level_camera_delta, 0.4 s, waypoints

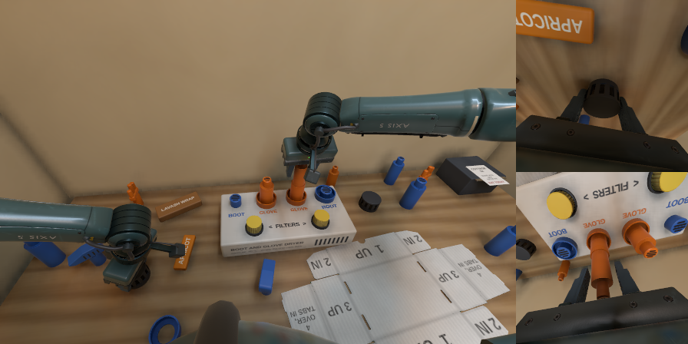R 108 377 439, -3 93 36, -99 1 -11, 45. L -286 512 236, -34 94 6, -15 0 -99, 55. Base. Head -8 41. Camera 541, 0 66 76, 100 0 0

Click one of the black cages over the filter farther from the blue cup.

R513430511500500500500 L576445527500516500492 B500500500
